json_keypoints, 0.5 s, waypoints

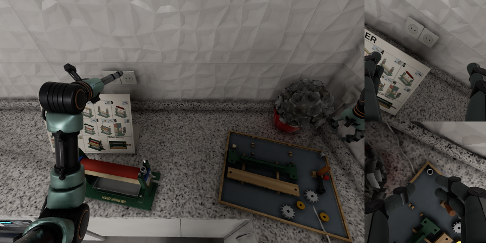R 560 -662 195, 14 -26 -96, -89 -46 0, 30, tips 0 -24 146, 12 23 147, -12 22 147. L 634 285 384, 87 7 -49, 29 -87 40, 126, tips 0 75 145, 12 -74 147, -12 -74 147. Base. Head 0 49. Camera 134 -2 756, 66 0 -75, 0 -100 0
{"right": {"points": [544.3, -630.7, 309.5, 582.4, -650.1, 194.7, 538.5, -673.0, 194.6], "thumb": [0.0, -24.0, 145.7], "index": [11.5, 22.9, 146.6], "middle": [-11.5, 22.5, 146.6]}, "left": {"points": [529.9, 276.7, 443.0, 655.8, 221.9, 413.4, 612.7, 349.0, 355.5], "thumb": [0.0, 75.1, 145.4], "index": [11.5, -74.1, 146.5], "middle": [-11.5, -74.1, 146.5]}, "base": [0.0, 0.0, 0.000], "head": [0.000, 0.850]}

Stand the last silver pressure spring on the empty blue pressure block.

{"right": {"points": [541.4, -641.8, 186.5, 579.5, -661.6, 71.7, 535.2, -684.2, 71.7], "thumb": [0.0, -24.1, 145.6], "index": [11.5, 23.0, 146.5], "middle": [-11.5, 22.3, 146.6]}, "left": {"points": [528.1, 277.2, 343.4, 654.1, 222.3, 313.9, 611.1, 349.3, 255.8]}, "head": [-0.002, 0.850]}
